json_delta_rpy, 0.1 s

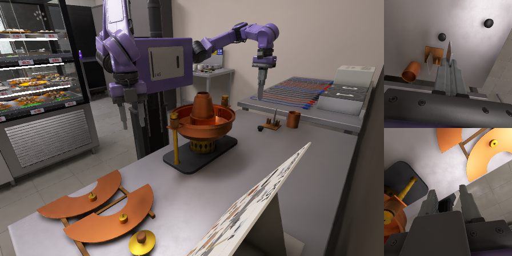R 429 -340 223, 0 0 -100, -28 -96 0, 40. L 459 314 253, 0 0 -100, -99 -13 0, 2. Base. Camera 970 -562 455, -70 59 -41, 65 76 -2

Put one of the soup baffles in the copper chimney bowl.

{"left": {"position": {"x": -1.8, "y": -21.4, "z": 8.2}, "grip": 0.00}}
